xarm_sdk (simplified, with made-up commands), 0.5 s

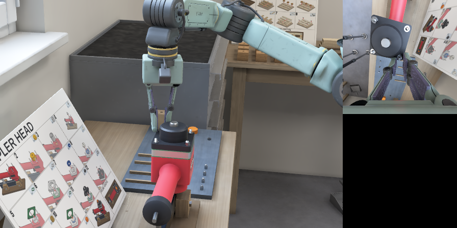R 729 105 201, 0 0 -100, 100 -3 0, 15. Base. Camera 843 1219 628, -11 -93 -34, -99 11 3
arm.set_servo_cartesian([729.1, 104.9, 200.7, 179.8, 0.0, 88.3])
arm.set_gripper_position(105)
base.move(0.0, 0.0, 0.0)

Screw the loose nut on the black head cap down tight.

arm.set_servo_cartesian([734.4, 107.3, 200.0, 179.8, -0.2, 133.0])
base.move(0.1, 0.0, 0.0)
